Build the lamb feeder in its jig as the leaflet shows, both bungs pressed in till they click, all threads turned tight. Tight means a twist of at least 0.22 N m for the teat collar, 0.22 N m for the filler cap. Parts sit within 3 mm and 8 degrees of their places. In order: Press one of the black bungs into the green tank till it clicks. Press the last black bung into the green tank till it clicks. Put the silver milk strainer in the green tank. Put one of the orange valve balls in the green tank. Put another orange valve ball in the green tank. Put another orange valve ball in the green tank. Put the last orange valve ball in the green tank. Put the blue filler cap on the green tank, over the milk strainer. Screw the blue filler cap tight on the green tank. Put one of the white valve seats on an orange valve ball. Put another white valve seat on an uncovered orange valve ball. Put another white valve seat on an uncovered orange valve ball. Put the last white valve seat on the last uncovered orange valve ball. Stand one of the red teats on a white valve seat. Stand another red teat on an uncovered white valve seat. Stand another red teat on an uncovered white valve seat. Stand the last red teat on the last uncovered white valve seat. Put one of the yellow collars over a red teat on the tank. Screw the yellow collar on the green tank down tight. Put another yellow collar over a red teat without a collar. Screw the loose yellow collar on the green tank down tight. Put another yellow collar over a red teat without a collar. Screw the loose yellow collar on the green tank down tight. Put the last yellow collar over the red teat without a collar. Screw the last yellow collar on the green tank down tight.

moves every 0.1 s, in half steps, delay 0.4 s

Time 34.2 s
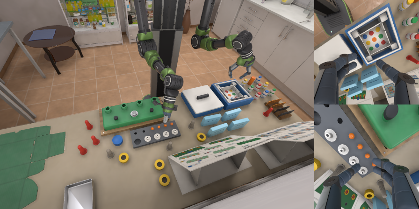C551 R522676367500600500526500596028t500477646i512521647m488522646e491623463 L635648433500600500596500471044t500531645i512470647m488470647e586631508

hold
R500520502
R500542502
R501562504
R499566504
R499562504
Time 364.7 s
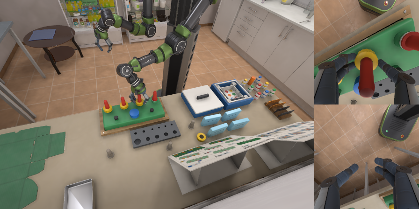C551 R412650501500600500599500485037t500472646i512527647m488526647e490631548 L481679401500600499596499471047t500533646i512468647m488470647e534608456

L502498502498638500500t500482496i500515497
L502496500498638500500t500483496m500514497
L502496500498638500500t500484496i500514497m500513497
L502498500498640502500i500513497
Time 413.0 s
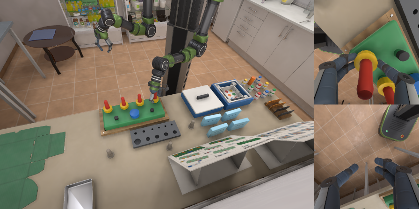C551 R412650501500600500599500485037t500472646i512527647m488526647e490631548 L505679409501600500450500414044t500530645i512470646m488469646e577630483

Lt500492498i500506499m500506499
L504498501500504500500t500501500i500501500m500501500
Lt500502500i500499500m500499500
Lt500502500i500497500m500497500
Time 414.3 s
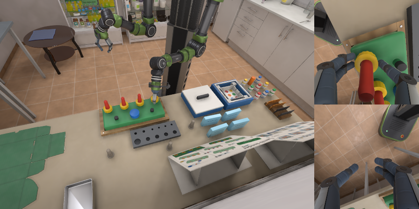C551 R413650501500600500599500485037t500472646i512527647m488526647e490631548 L506679409499600501508501400052t500534645i512466647m488466646e572629480

L502496502500420498500
L504498501502464498500t500496500i500505500
L504498501t500499500i500502500m500501500
L504498499502518500500t500491498i500508498m500508498
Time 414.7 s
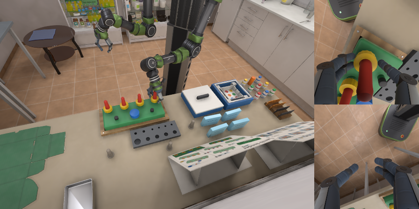C551 R412650501500600500599500485037t500472646i512527647m488526647e490631548 L506679409499600499578501437051t500534645i512466647m488466646e561626473

L502500500502564500500t500482494i500516496m500516496
L502500500502606500500t500478493i500520495m500520495
L502498500500632500500t500480494i500518495m500518496
L502498502500640500500i500519495m500519496
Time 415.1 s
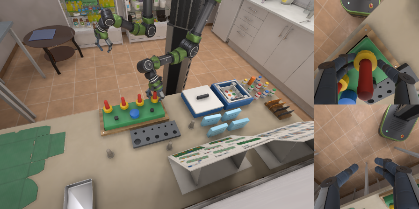C551 R412650501500600500599500485037t500472646i512527647m488526647e490631548 L506679409500600499586500449046t500531645i512468647m488467647e559625471

L502498502498642502500t500481495i500518496m500518497
L502498502498644502500t500482495i500517496m500517496
L503498504498644502500t500482495i500516496m500516496
L502498502498624502500t500490497i500509498m500508498
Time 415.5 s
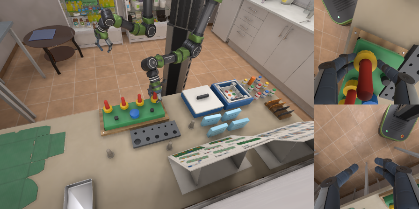C551 R412650501500600500599500485037t500472646i512527647m488526647e490631548 L506679408500600501538501407043t500529644i512469646m488469646e567628477

L502498502498584502500t500498500i500501500m500501500
L504498501498544502500t500501500i500498500m500498500
Lt500502500i500497500m500497500
L504498501500486500500t500502500i500496500m500496500
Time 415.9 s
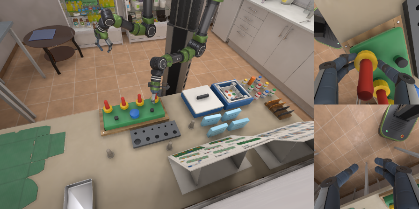C551 R412650501500600500599500485037t500472646i512527647m488526647e490631548 L505680409501600501461501408044t500530644i512470646m488469646e576630483

L502500502500440500500i500497500
L502500502500398500500m500499500
L500498500500370500500
L502496500498360500500
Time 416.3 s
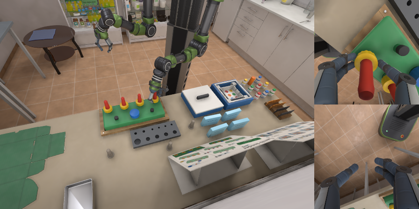C551 R412650501500600500599500485037t500472646i512527647m488526647e490631548 L506679409500600500446500416050t500533645i512467647m488466647e577630483

L502496500498354500500
L502498500498354498500t500501500
L502498500498352498500
L502498502500372498500t500496501i500505500m500505500
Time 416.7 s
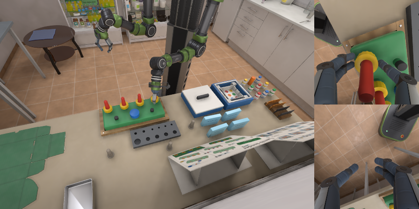C551 R413650501500600500599500485037t500472646i512527647m488526647e490631548 L506680409500600501506501400052t500534645i512465647m488465647e572629480

L502496502500416498500
Li500505500m500501500
Lt500497499i500503499m500504499
L502498500502516500500t500488497i500510498m500511498
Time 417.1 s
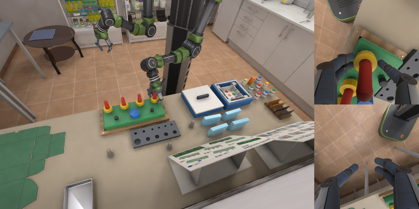C551 R412650501500600500599500485037t500472646i512527647m488526647e490631548 L506680409499600499577500436051t500534645i512466647m488466647e562626473

L502500500502560500500t500480493i500517496m500518496
L502502500502604500500i500517496
L500500500500632500500t500481494i500518496m500518496
L500500502498642500500t500483495i500517496m500517496
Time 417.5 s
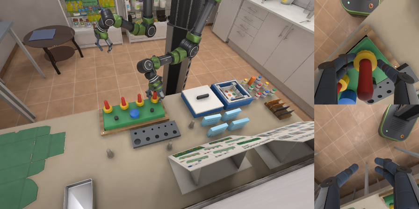C551 R412650501500600500599500485037t500472646i512527647m488526647e490631548 L506679409500600499586500449045t500530645i512468647m488467647e559625471

L500500502498644502500i500516496
L502498502498628502500t500484496i500515497m500515497
L502498502498586502500
Li500514497m500514497
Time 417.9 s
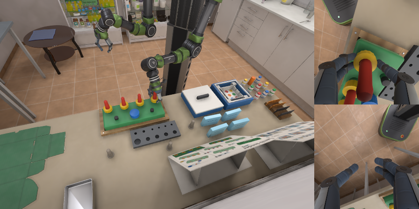C551 R413650501500600500599500485037t500472646i512527647m488526647e490631548 L506680408500600501538501408043t500529645i512469647m488468646e567628477

L502498502498518500500
Lt500484496
hold
hold
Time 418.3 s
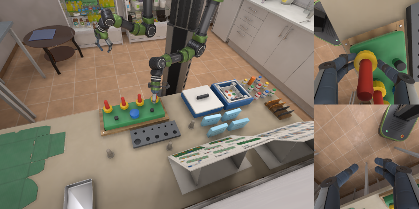C551 R412650501500600500599500485037t500472646i512527647m488526647e490631548 L506680408500600500484500401044t500530645i512469647m488468646e574630482

hold
hold
Lt500485496i500512497m500513497
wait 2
L500498502500504500500t500491498i500507499m500508499
L500496502500506500500t500498500i500501500m500501500
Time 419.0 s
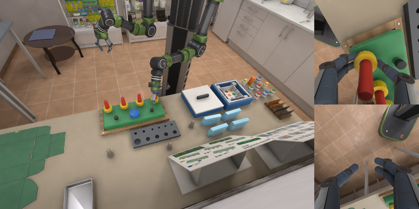C551 R412650501500600500599500485037t500472646i512527647m488526647e490631548 L506680408500600500482500402044t500530645i512470647m488468646e574630482

Lt500501500i500499500m500499500
Lt500502500i500497500m500498500
Lt500503500i500497500m500497500
L500498502500498500500
L502500502500476500500
L502500502500448500500t500502500i500499500m500500499
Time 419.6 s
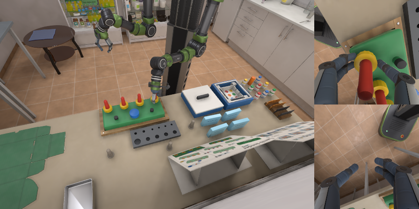C551 R413650501500600500599500485037t500472646i512527647m488526647e490631548 L506679408500600500480500402048t500532645i512468647m488466647e574630482

L502500502500428500500m500501500
L502498502498424500500t500496500i500505500m500504500
L502498502498446500500m500505500
Li500505500m500505500
